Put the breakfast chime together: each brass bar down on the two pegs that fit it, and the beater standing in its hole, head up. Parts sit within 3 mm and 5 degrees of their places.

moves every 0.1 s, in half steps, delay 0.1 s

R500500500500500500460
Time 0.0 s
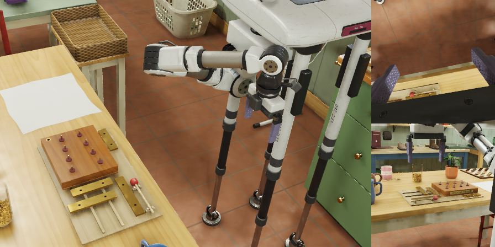C539 R565724524500600500548500412110e489696563

R490506499500506500460
R472514498500512500460
R450528495500522500500
R430538492500534500460
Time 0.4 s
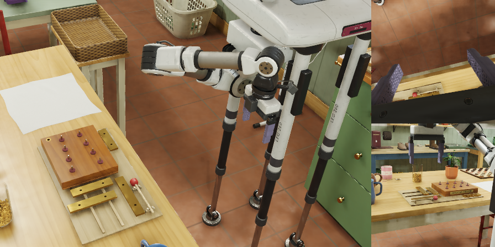C539 R561727523500600500542500409092e487697565

R416544491500540500460
R410548493500542500466
R410550493500542500500
R410550491500544502500
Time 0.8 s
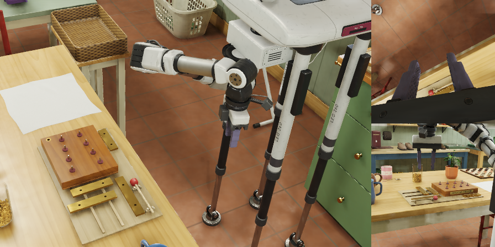C539 R543737521501600500513500401036e478703577

R410550491500544502500
R408550490500542500500
R408548490500542500500
R408548490500544502500
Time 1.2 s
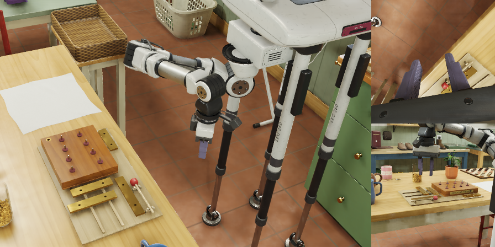C539 R523748519501600501481501402036e472710589

R410550491498544502500
R410550493498542502500
R408548492500542502500
R408548490500544502500
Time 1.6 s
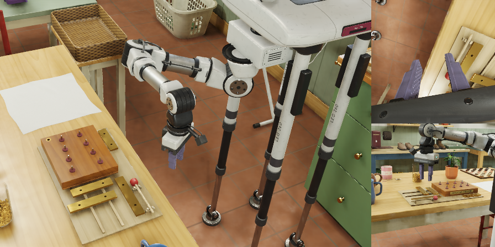C539 R503758517500600500450500413036e470715599

R410550491500544500500
R410550491500542500500
R414548491500540502500
R420544491498538502500
